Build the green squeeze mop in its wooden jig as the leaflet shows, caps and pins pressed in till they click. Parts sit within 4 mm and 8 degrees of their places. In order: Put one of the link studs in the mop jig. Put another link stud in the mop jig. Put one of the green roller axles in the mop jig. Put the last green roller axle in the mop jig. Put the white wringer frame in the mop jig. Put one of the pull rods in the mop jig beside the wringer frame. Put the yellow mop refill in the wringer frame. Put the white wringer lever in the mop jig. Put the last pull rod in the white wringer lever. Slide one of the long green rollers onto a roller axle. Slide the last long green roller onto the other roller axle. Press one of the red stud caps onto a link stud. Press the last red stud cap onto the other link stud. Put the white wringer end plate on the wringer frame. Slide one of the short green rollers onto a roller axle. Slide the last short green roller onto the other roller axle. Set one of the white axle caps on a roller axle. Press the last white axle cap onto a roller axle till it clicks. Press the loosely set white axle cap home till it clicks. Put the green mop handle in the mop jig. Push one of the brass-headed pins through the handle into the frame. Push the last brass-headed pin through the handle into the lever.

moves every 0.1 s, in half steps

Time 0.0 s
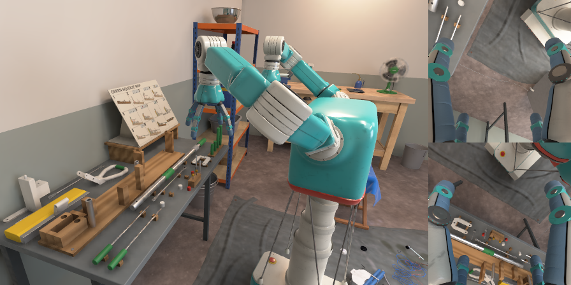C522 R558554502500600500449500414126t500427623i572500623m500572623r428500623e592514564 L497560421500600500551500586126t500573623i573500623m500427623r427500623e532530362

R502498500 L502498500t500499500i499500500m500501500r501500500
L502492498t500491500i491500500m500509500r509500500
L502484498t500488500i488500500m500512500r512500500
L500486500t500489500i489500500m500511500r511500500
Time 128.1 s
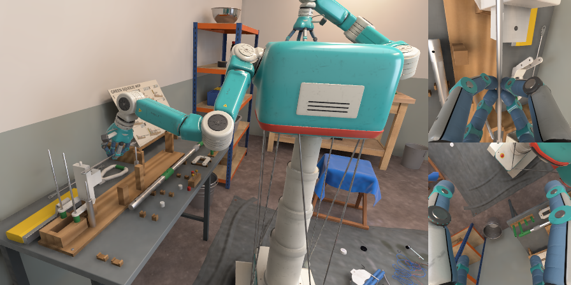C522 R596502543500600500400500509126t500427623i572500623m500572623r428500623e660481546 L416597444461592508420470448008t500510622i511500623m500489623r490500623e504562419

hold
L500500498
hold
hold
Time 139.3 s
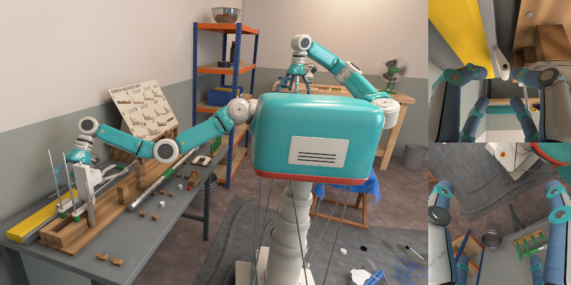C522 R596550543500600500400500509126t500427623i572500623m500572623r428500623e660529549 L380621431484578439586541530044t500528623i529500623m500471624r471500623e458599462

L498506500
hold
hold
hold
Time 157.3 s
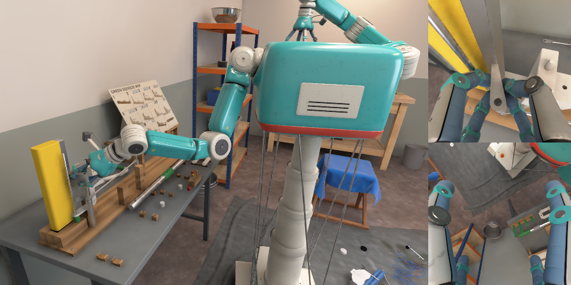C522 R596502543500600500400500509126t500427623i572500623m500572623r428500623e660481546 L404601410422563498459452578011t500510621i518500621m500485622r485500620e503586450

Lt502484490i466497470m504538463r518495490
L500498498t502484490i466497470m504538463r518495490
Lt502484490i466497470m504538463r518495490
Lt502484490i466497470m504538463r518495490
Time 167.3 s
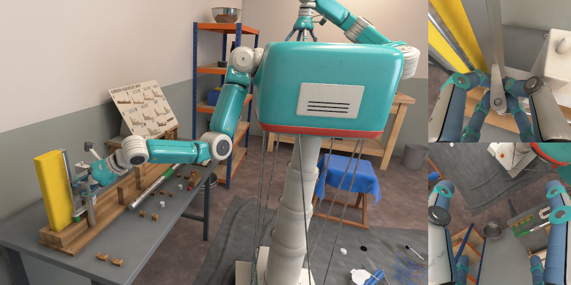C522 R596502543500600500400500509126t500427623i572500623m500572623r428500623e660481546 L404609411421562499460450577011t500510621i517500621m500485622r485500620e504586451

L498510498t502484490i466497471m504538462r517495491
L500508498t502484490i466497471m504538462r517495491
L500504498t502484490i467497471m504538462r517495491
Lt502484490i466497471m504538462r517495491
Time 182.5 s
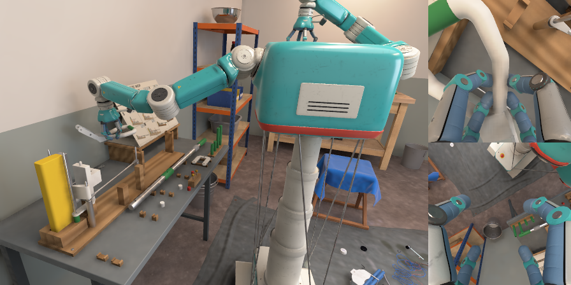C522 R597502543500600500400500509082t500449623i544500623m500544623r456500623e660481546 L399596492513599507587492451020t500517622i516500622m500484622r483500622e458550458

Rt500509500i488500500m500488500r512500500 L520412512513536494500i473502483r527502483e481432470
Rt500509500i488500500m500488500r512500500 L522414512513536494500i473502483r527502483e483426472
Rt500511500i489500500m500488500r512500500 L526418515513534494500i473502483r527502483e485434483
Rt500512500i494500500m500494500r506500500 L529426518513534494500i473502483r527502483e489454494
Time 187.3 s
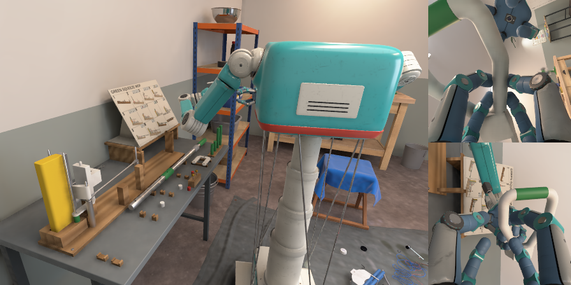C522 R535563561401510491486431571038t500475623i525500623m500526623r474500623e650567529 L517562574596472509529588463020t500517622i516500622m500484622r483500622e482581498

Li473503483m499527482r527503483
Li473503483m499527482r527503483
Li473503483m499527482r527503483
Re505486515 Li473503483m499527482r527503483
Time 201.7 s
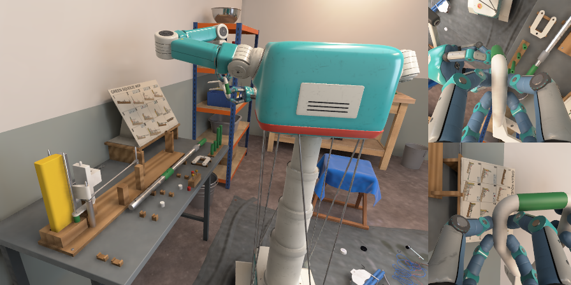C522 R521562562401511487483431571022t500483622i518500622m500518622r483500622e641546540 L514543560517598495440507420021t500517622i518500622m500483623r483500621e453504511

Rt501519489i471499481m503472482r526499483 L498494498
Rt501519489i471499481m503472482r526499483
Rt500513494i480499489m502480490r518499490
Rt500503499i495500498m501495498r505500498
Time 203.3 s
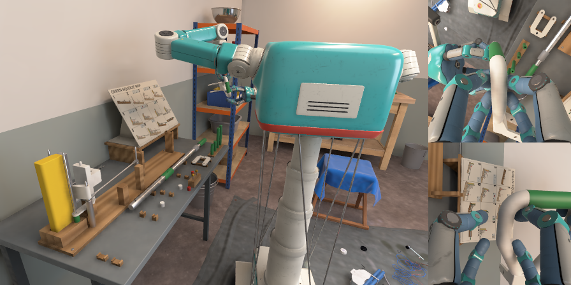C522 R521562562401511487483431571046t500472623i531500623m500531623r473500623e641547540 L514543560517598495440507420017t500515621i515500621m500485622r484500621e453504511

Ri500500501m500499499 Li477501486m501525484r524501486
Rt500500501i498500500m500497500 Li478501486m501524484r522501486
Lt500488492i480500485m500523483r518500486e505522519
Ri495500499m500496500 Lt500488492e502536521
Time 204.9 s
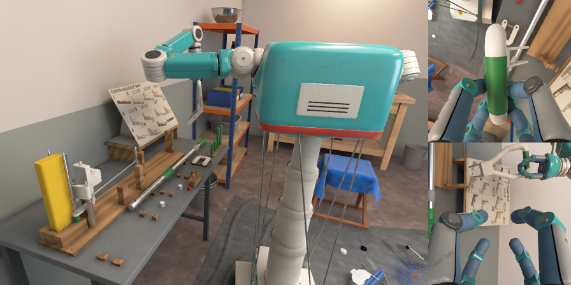C522 R558554566401512488483431570042t500472624i527500623m500527623r473500623e678545545 L481548541513599498433507426000t500506619i505500617m500494619r495500617e447523479

R566474506e553504487 L421514431503512507500r520500485e508500414
R552480504e537512485 L424514427503510507500t500486490i479500484m500524482e512490411
R538484501e525508488 L427516423502510509500e517484410
R518490499e509504496 L431518422503510507500e523496419
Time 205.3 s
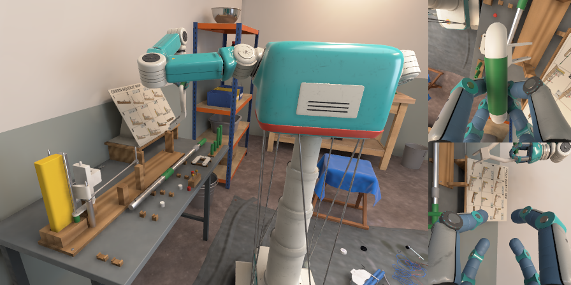C522 R570549568401512488483431570042t500472624i528500623m500527623r473500623e688545542 L464551525509600499427506432000t500506619i505500618m500494619r495500618e450524457

Re498506500 L434520419503510507500t500485490m500524481e529516428
L438520417503510507500
L443522414503510507500
L447522411503510507500r521500484
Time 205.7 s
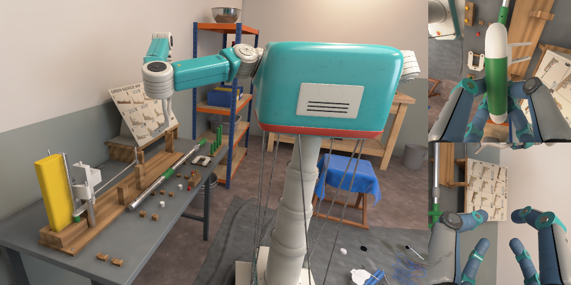C522 R571549568401512487483431570042t500472624i528500623m500527623r473500623e688545542 L451556507505600501422505438000t500506619i505500618m500494619r495500618e459530439

L452524408501510506500t500485489
L454526408501508504500
L456526408503508505500
L458526407503508507500
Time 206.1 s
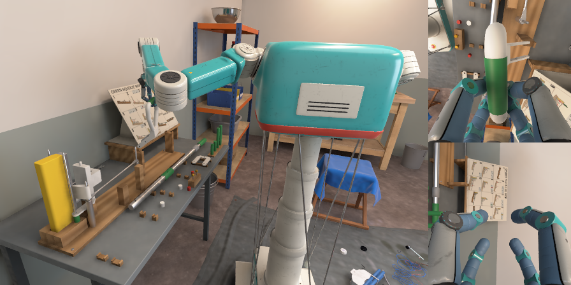C522 R571549568401512487483431570042t500472624i528500623m500527623r473500623e688545542 L441562487502600503418503443000t500506619i505500618m500494619r495500618e471535425

L459526405503508507500
L458526407501510506500e540514473
L456526407501510504500e534514480
L456526408501508504500
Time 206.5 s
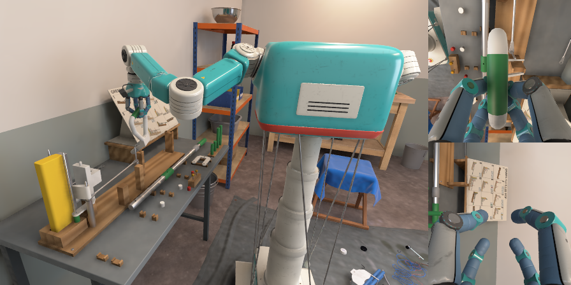C522 R571549568401512487483431570042t500472624i528500623m500527623r473500623e688545542 L432568467499600505414502448000t500506619i505500618m500494619r495500618e483538417

L456526407501508506500t500486490i480500485m500523482r519500485
L459524411501508506500t500491494i487500492m500516490r512500492
L464524418501508506500t500496498i493500497m500510495r507500497e513508494
L468528431501506504500t500493496i489500494m500514492r510500494e507528507
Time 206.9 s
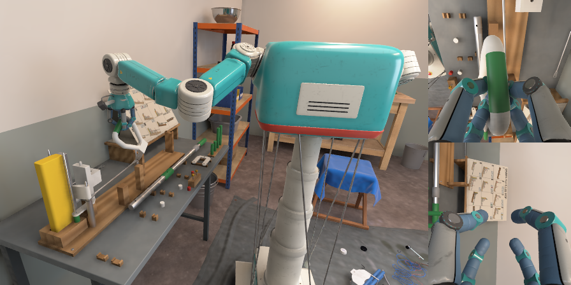C522 R571549568401512487483431570042t500472624i528500623m500527623r473500623e688545542 L424574448496600506411499454000t500507620i506500619m500493620r494500619e489539413

L476532451502504502500t500494497i491500495m500512493r508500495e502530511
L485532473t500493496i489500494m500514492r510500494e501520508
L494528487i491500495m500513493r509500495
L499514496500500502500t500494497
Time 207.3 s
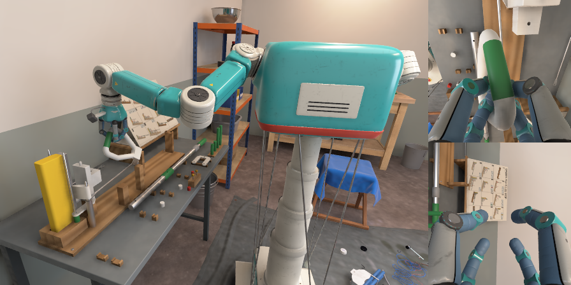C522 R571549568401512487483431570042t500472624i528500623m500527623r473500623e688545542 L420581441495600507410499455001t500507620i506500619m500493621r494500619e490544414

Li492500495m500512493r508500496
hold
Li491500495
hold
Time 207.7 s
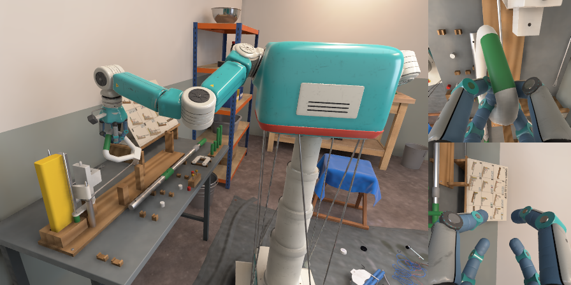C522 R571549568401512487483431570042t500472624i528500623m500527623r473500623e688545542 L420582441495600507411498455001t500507621i506500619m500493621r494500620e490544414

hold
L498500500
L498502500
hold
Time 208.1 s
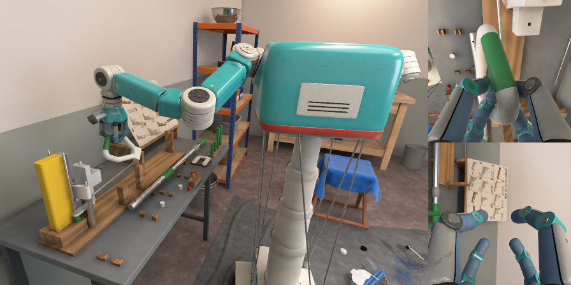C522 R571549568401512487483431570042t500472624i528500623m500527623r473500623e688545542 L420582441495600507411498455001t500507621i506500620m500493621r494500620e490544414

hold
hold
L499494496
L499488494
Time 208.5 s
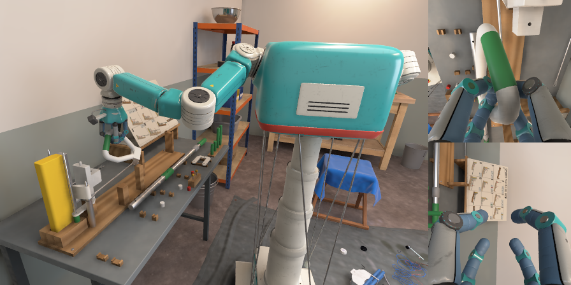C522 R571549568401512487483431570042t500472624i528500623m500527623r473500623e688545542 L420582441495600507411498455001t500507621i506500620m500493621r494500620e490544414

L499484494
L499486494
L499486494
L501484494
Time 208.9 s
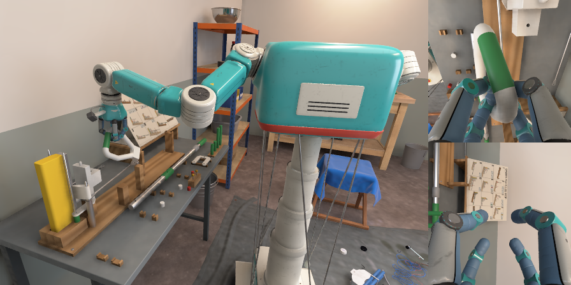C522 R571549568401512487483431570042t500472624i528500623m500527623r473500623e688545542 L420579440494600507411498455001t500507621i506500620m500493621r494500620e490543414

L501476494
L501468496
L498466500t500491495i488500493m500516490r512500493
L498466500t500488493i484500490m500519487r516500490
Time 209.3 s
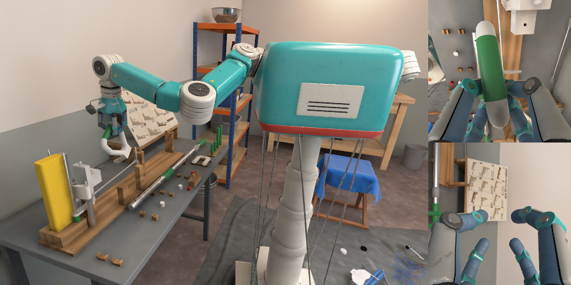C522 R571549568401512487483431570042t500472624i528500623m500527623r473500623e688545542 L421573440494600507411498455001t500507621i506500620m500493621r494500620e489539413

L500478498t500486491i481500487m500522484r518500487
Lt500484489i478500483m500525480r521500483
Lt500482487i476500480m500528477r524500480
Lt500483488i477500482m500527479r522500482
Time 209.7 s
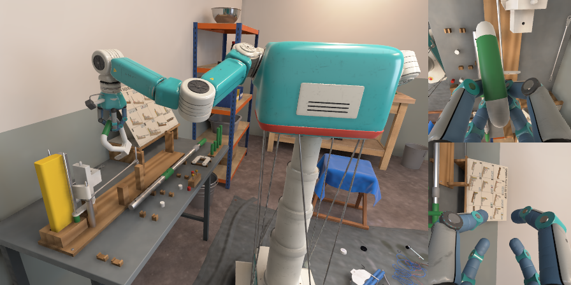C522 R571549568401512487483431570042t500472624i528500623m500527623r473500623e688545542 L421570440494600507411498455000t500506620i505500619m500494621r495500619e489538412

Lt500490493i485500490m500518487r514500490
Lt500496497i494500496m500509494r506500496
Lt500503501i503500502m500500499r496500502
Li503500501m500500499
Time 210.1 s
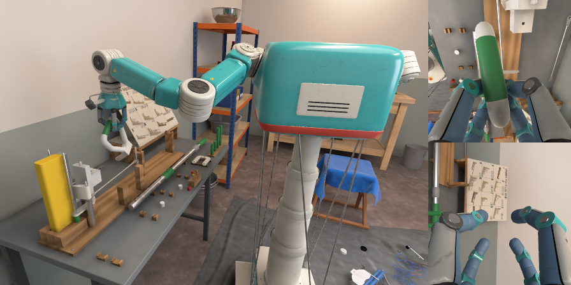C522 R571549568401512487483431570042t500472624i528500623m500527623r473500623e688545542 L421570440494600507411498455002t500508621i506500620m500493621r493500620e489538412

Lm500501499
Lt500498499i499500499m500504498r502500499
R499490496e489518492 L498492498t500492496i490500494m500512493r510500494e496490499
R499476496e481530480 L498478498t500491495i488500493m500514492r512500493e496474499
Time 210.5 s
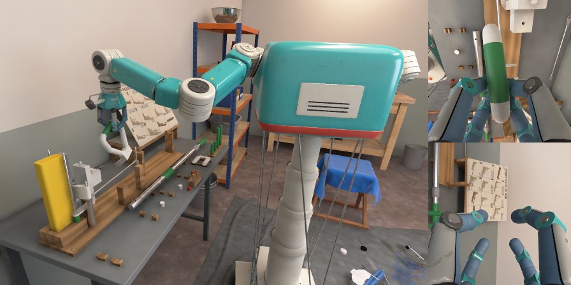C522 R571549568401512487483431570042t500472624i528500623m500527623r473500623e688546541 L421570440494600507411498455002t500508621i508500620m500493621r492500621e489537412

R499460496e474526475 L500462498e496462501
R501450496e472514477 L500450498t500491494i486500491m500516490r514500491e496454501
R499446496e471504480 L498446498t500488493i483500489m500519487r517500489e494452501
R499450496e473496483 L498452498t500487491i481500487m500521485r519500487e493456503
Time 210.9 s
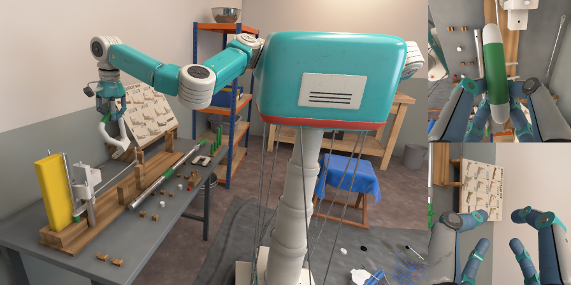C522 R571539568401512488483431570042t500472624i528500623m500527623r473500623e683549536 L421560440494600507411498455000t500507620i506500619m500494620r493500620e489528412

R498454498e474490485 L499456496t500485490i479500484m500524482r521500484e495460503
R498458498e474488485 L499460496t500484489i477500483m500525481r522500483e495462503
R499462496e473490483 L498464498t500482487i475500480m500527478r524500480e497464504
R499472496e473492481 L498474498e497470504
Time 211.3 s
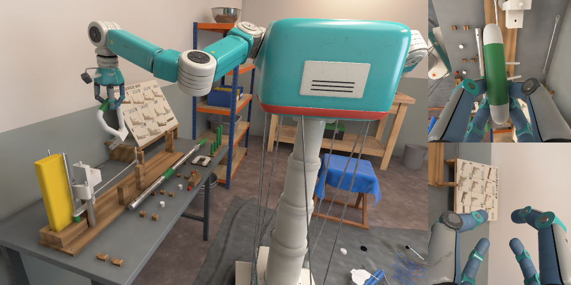C522 R571530568401512488483431570042t500472624i528500623m500527623r473500623e679546533 L421551440494600507411498455000t500506620i505500619m500495620r494500619e489519412

Re476502485
hold
hold
hold
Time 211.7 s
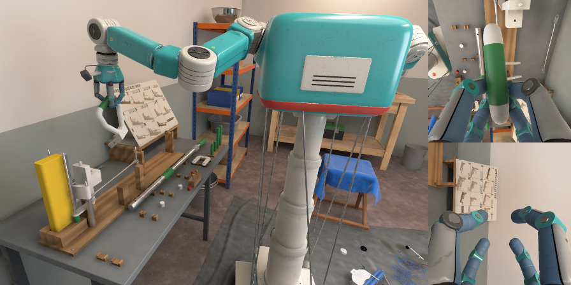C522 R571529568401512488483431570042t500472624i528500623m500527623r473500623e676547530 L421550440494600507411498455000t500506620i505500619m500495620r494500619e489517412

hold
Rt500502500i499500500m500499500r502500500 L507496516
Rt500507498i492500498m500492498r508500498 L515494537500498500500
Rt500502500i498500500m500498500r502500500 L524490559498498498500
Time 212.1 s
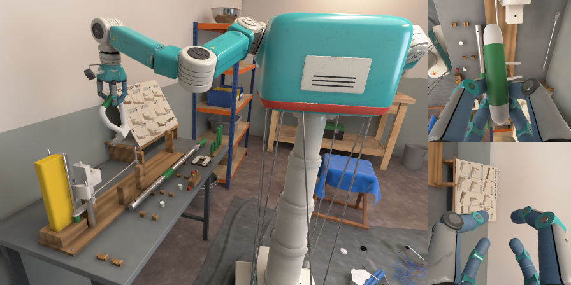C522 R571529568401512488483431570038t500474623i526500623m500526623r474500623e676547530 L422550444494600507411498455000t500506620i505500619m500495620r494500619e489518412

L529488574498496498500
L533488583500496498500
L537488588501496496500
Rr499500500 L539486588499496496500e457512535
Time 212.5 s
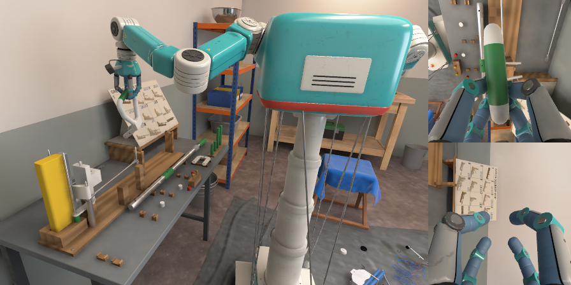C522 R571529568401512488483431570037t500475623i525500623m500525623r475500623e676547530 L429548462496600505412499452000t500506620i505500619m500495620r494500619e484519416

L539484586498496498500
L541482587500496498500
L543482585501496496500
L543480585e443484546
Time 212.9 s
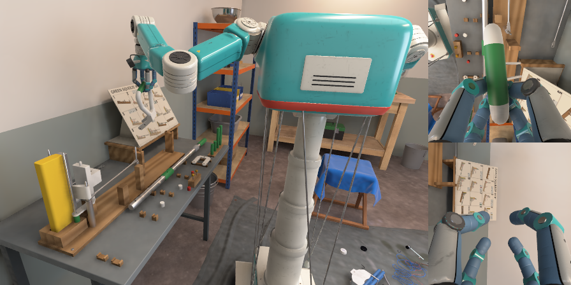C522 R571529568401512488483431570037t500475624i525500623m500525623r475500623e676547530 L438544482497600504414499449000t500506620i505500619m500495620r494500619e476521423

L543480585500498498500e441468546
L546480584498496498500r524500481e437470557
L548482582499496496500
L548482582501496496500
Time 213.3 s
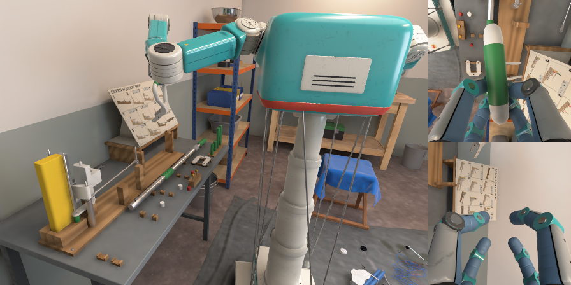C522 R571529568401512488483431570037t500475624i525500623m500525623r474500623e676547530 L448541501498600502415499448000t500506620i505500619m500495620r494500619e464516433

L550480580500496498500e441458579
L555480577500496498500e445438579
L560482574498496498500e449444588
L562482572499496496500e456452598
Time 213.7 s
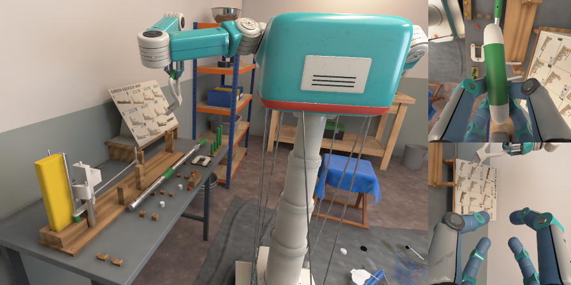C522 R571529568401512488483431570037t500475624i525500623m500525623r474500623e676547530 L460537519498600501416499445000t500506620i505500619m500495620r494500619e454506449

L559484568
Re508484512 L536488539
Re522468522
Re526460527
